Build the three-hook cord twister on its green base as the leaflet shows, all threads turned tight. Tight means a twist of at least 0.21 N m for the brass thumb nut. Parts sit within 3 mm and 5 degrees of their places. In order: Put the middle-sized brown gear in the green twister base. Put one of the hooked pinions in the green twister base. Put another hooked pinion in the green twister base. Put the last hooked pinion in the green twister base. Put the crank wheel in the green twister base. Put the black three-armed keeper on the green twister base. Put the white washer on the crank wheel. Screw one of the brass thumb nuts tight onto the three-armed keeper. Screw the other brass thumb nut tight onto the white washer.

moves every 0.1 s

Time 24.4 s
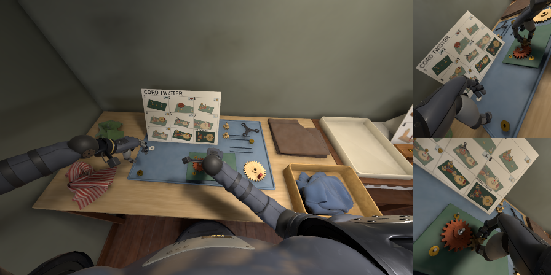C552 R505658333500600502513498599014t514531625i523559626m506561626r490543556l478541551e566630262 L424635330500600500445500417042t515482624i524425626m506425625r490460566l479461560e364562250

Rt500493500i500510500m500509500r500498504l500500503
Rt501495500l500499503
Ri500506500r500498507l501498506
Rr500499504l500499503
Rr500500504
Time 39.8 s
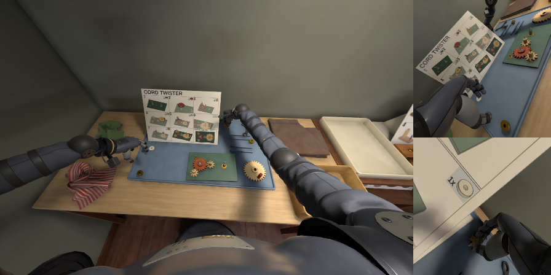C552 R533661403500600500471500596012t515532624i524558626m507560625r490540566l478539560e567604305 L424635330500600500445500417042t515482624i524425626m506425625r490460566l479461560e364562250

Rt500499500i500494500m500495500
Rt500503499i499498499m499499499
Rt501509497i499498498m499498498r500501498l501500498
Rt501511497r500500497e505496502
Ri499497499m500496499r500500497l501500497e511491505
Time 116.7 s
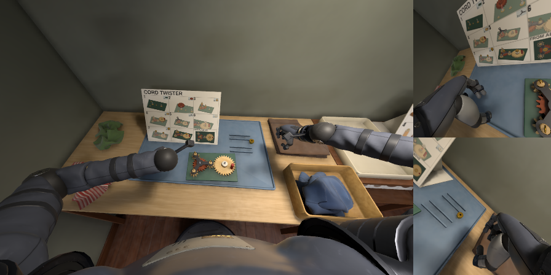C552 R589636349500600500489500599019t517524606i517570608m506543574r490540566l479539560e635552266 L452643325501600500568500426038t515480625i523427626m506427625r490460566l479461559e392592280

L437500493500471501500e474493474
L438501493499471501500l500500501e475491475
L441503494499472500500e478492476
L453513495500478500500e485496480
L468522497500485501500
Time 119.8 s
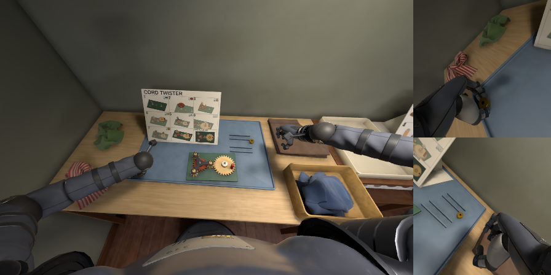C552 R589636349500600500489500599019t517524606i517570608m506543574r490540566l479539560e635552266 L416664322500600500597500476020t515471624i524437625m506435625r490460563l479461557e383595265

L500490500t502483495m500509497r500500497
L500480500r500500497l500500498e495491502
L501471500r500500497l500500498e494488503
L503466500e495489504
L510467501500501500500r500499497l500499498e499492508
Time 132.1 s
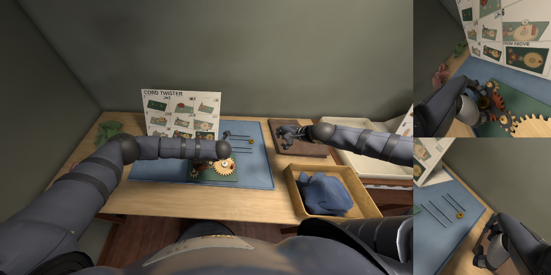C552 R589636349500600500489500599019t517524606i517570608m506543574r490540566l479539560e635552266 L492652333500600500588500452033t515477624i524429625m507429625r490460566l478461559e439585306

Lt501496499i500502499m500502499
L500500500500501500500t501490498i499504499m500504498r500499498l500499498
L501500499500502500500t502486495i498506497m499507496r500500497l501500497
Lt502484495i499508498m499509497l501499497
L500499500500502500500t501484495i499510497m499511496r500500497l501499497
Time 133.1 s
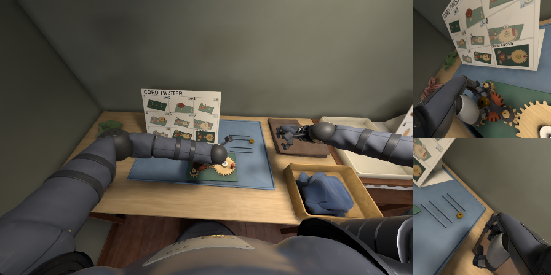C552 R589635349500600500489500599019t517524606i517570608m506543574r490540566l479539560e635552266 L492652333500600500569500428020t515469623i524435625m506434624r490460559l479460553e434580308

L500500500500550499500t500487496m500508498r500499498l500499498
L500500500500555500500t501485496r500499498e463470501
L500499500500556500500t501483495i499507498m500508497e464467499
L500500500500556499500t501481495i499508498m500509497r500499499l500499499e466468496
L500500501500556499500t501481494
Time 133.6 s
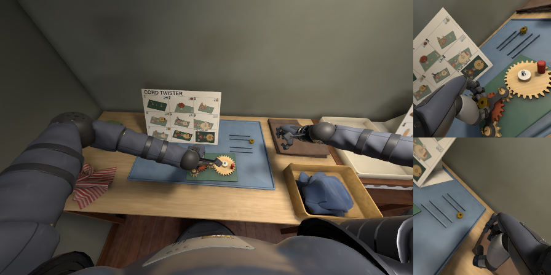C552 R590636349500600500489500599019t517524606i517570608m506543574r490540566l479539560e635552266 L492653333500600500474500403020t515470624i524437624m506435625r490459557l478459551e416564308

L500500501500554499500r500499499e486465499
L500500501499552499500
L500500501499544500500
L501500502500534499500
L501499502500529499500
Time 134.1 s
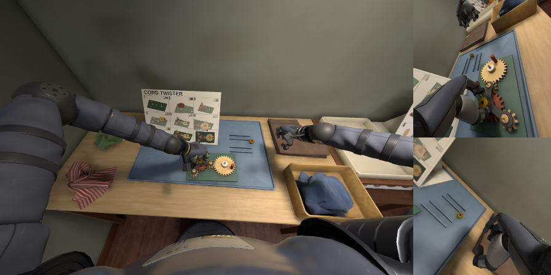C552 R589636349500600500489500599019t517524606i517570608m506543574r490540566l479539560e635552266 L492653333500600500408500460019t515470624i524437625m506435625r490458556l478458551e418545310

L502499502500528499500e527483506
L502499502500536500500e522496505
L503499502500548500500e517512505
L503500502499554501500e511528504
Re500500500 L502500502499556501500e511539503
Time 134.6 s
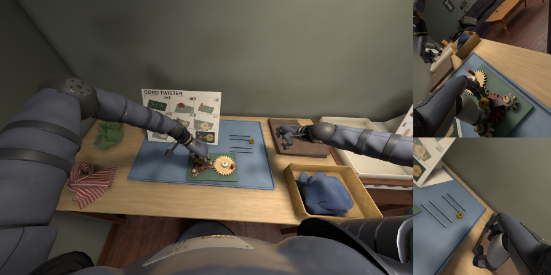C552 R590635349500600500489500599019t517524606i517570608m506543574r490540566l479539560e635552266 L492652333501600500407500538020t516471624i524437625m506436625r490458556l478458551e428547312

L502500502500556500500e517545501
L502500502500555500500e525545499
L502500502500555501500e536540498
L502500502500555501500e540534496
L502500501500547500500e532526495
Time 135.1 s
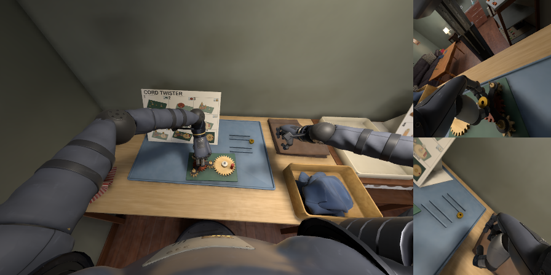C552 R589636349500600500489500599019t517524606i517570608m506543574r490540566l479539560e635551266 L491652334500600500489500599019t516470624i524436625m506434625r490458556l478458551e442569312

L502500501500536500500e524519495
L501500501500525501500e516511495
L501500500500515501500
L501500500500507500500
hold
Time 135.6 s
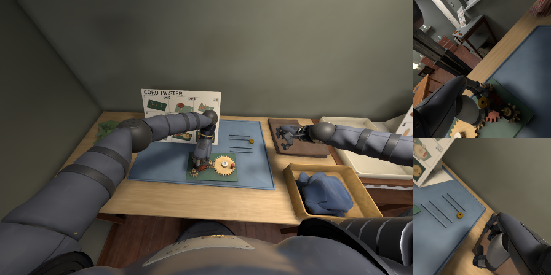C552 R589636349500600500489500599019t517524606i517570608m506543574r490540566l479539560e635551266 L491653334500600500531500595019t515469624i524436625m506434625r490458556l478458551e450574310

hold
hold
hold
Le503491502
Le506485504
Lt500483494r499499500e507485503
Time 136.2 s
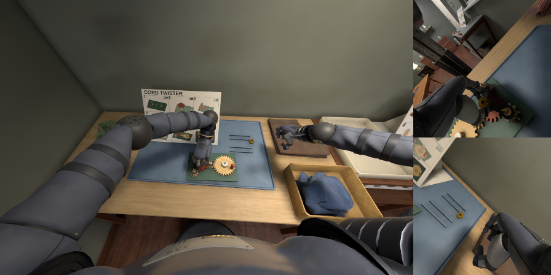C552 R589636349500600500489500599019t517524606i517570608m506543574r490540566l479539560e635551266 L492653334500600500531500595019t515469624i524436625m506434625r490458556l478458551e451570311

Lt500492498i499504499m500505499
L500500500500499500500t500501500i500499500m500499500r500501500e503494501
L500500500500497500500t500502500i500498500m500498500r501501500e501495501
L500500501500494500500t500503500i500497500m500497500
L500500500500485500500t500503500i500497500m500497500
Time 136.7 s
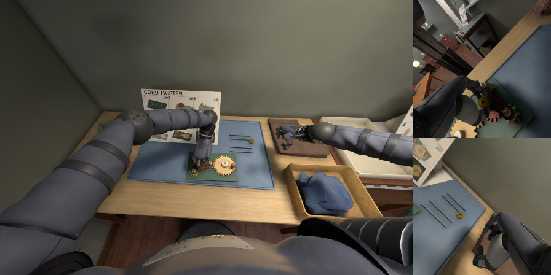C552 R589636349500600500489500599019t517524606i517570608m506543574r490540566l479539560e635551266 L491652334500600500527500596024t515472624i524433625m506431626r491458556l478458551e452567312

L500500499500473500500t500505500i500496500m500496500r500501502l500501502
L499500499500461500500i499496500m500498500r499501504l500501503
L499500499500451500500t500503501l501502506
L499500499501445499500t500502501i500499500r500501506l500501504
L499499499501443499500e443490494
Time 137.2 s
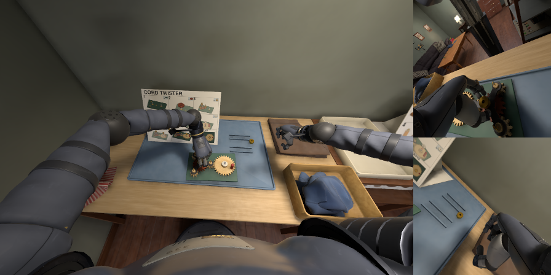C552 R589636349500600500489500599019t517524606i517570608m506543574r490540566l479539560e635551266 L492653334499600500451499587034t515477624i524428625m506428626r490460561l478460556e433567311

L500499499500442499500r500500504l500500502
L500499499500442499500r500500502
L501499499500445499500r500500502
L501499499500450499500l501500501
L501500498500457499500
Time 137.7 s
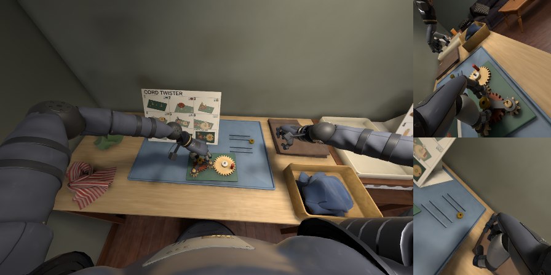C552 R590635349500600500489500599019t517524606i517570608m506543574r490540566l479539560e635551266 L492653333500600499400500501034t515478625i524428625m506428626r490460566l478460558e414555308

L500500499501473500500l500500501
L500499500501487500500
L500500500500492500500l500501501
L499500500500493500500
L500499500500494500500
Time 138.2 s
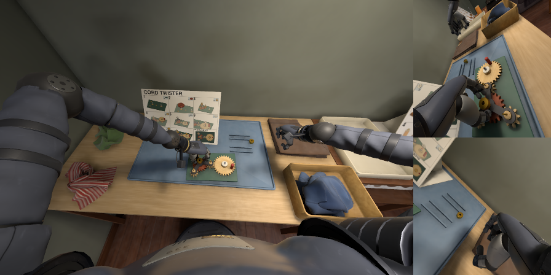C552 R589636349500600500489500599019t517524606i517570608m506543574r490540566l479539560e635551266 L492652333500600500405500469034t515478625i524428625m506428626r490460566l479461559e423542311

L501499500500494499500e505497501
L501500499500493500500e500500500
L499501499500493501500
L498500500500493501500
L499500500500493500500e500500500
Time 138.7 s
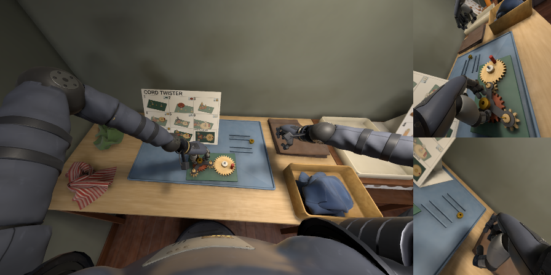C552 R589636349500600500489500599019t517524606i517570608m506543574r490540566l479539560e635551266 L492652333500600500410500457034t515478625i524428625m506428626r490460566l479461559e425540311

L501500499500493500500
L501500500500493500500
L500500500500494500500
L500500500500494500500
L500500500500493500500
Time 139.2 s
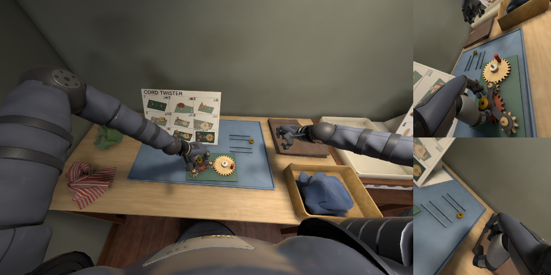C552 R589636349500600500489500599019t517524606i517570608m506543574r490540566l479539560e635551266 L492653333500600499416500446034t515478625i524428625m506428626r490460566l479461559e426540311

L500499500500493500500
L501499500501482500500e497505500
L502500500501463500500e491522500
L501501499500450500500e483543498
L499500499500446500500e484560495
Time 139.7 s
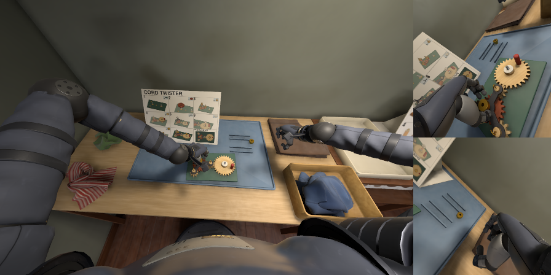C552 R589636349500600500489500599019t517524606i517570608m506543574r490540566l479539560e635551266 L493652333501600500454501411034t515478625i524428625m506428626r490460566l479461559e422549311

L499501499500445500500e494571491
L499501500500444501500e510568490
L499501500500442501500
L501500500500442500500e538536496
L501500500500447500500e538522498
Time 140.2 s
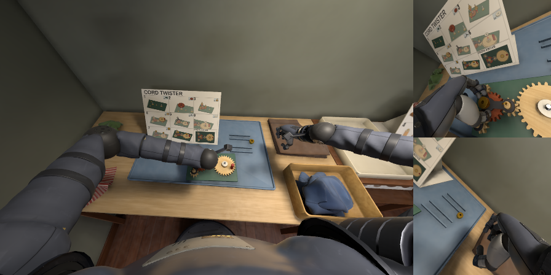C552 R589636349500600500489500599019t517524606i517570608m506543574r490540566l479539560e635551266 L492653333501600500556499417034t515478625i524428625m506428626r490460566l479461559e430579307

L501500500501459501500
L500500501501473501500
L499500501500487500500
hold
L500500500
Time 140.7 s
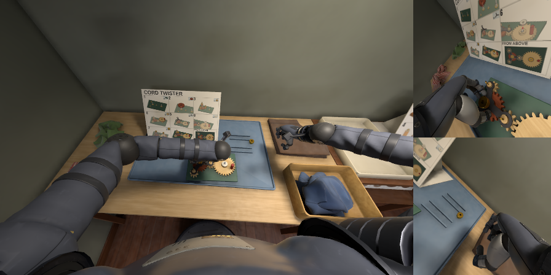C552 R589636349500600500489500599019t517524606i517570608m506543574r490540566l479539560e635551266 L492653333500600500586500450034t515478625i524428625m506428626r490460566l479461559e438585306

hold
Lt500492500i500506500m500507500
Lt500496499i500504500m500503499
L500500500500501500500t501491498i499504499m500504498r500500499l500500499
Lt501487496i499505498m500506497r500500497l501500498
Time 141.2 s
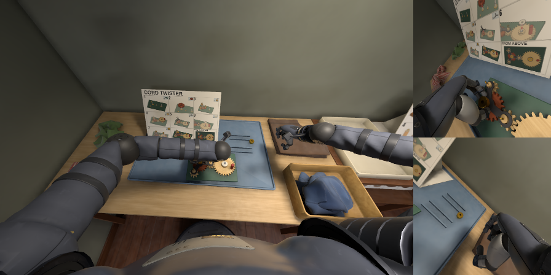C552 R589636349500600500489500599019t517524606i517570608m506543574r490540566l479539560e635551266 L492653333500600500586500449023t515471623i524433625m506432625r490460566l479461559e439585306

L500499500500501500500t502481494i499508498m500510497l501500497
L500499500501502500500i499508498r500500497
L500499500501504500500t501486496r500500497l501500497
L500499500500506500500t500490498i499505499m500507498r500500497
L500499500500511500500r500500497l500499498e494492503
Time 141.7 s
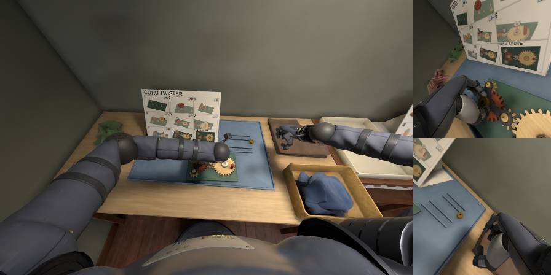C552 R589636349500600500489500599019t517524606i517570608m506543574r490540566l479539560e635551266 L492653333500600500581500442021t516469624i524434625m506433625r491460561l480461555e437584306

L500499500500521500500t500490497r500500497l500500498
L500500500500533500500t500488497i499506499m500508498l500500498
L500500500500545500500e471475505
L499500500500553500500t500488496r499499498l500499499
L499500500500555500500t500485495i499506499m500509497l500499499e462471499
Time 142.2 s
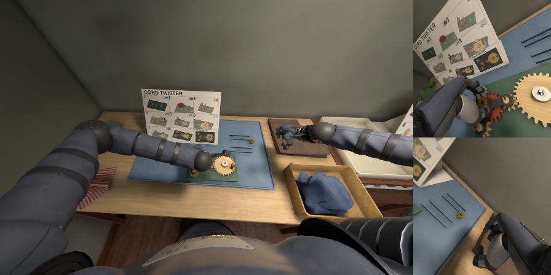C552 R589636349500600500489500599019t517524606i517570608m506543574r490540566l479539560e635551266 L492653333500600500517500401020t516470624i523435625m506434625r490460558l479460552e425573309

L500500501499556500500t501482494i499506498e464469497
L500500501499556499500t501480493i499507498m500510496r500498499l500499499e469467496
L500500501500555499500
L500500501500553499500l500499499e495461502
L500500502500549499500r500498499
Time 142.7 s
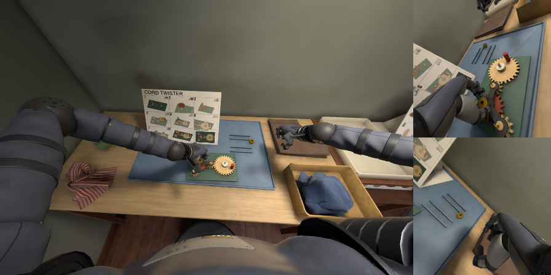C552 R590636349500600500489500599019t517524606i517570608m506543574r490540566l479539560e635551266 L492653333500600500423500436019t516470624i523436625m506434625r490458556l478459551e413555308

L500500502500538499500
L501500502499528499500
L501500502499523500500
L501499503500522500500
L502499503500528499500e518496504
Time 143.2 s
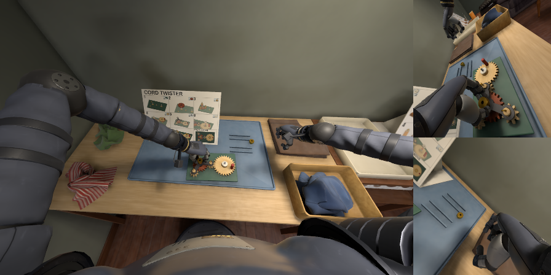C552 R589636349500600500489500599019t517524606i517570608m506543574r490540566l479539560e635551266 L492653333501600500401501484019t517470624i523436625m506435625r490457556l478459551e424541311

L503499502500540499500t498480493e513510504
L503500502500549500500e511522504
Re500499500 L503500502500554501500e509535503
L503499502500555501500e513545502
L502500502500555500500e521546500
